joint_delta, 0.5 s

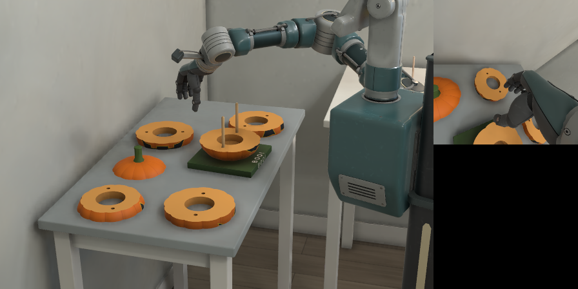R joints 109 32 -99 96 63 -86 92, 637 -89 158, 13 2 -99, 89 -45 11, 65, tips 15 7 124, 21 87 125, 4 86 126, -13 88 121, -28 89 109. Torso joints 521. Base. Camera -504 1350 841, 54 -74 -41, -81 -58 -2

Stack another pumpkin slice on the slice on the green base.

R445338471235501443595501t500500500i500500500m500500500r500500500l500500500 B500500500
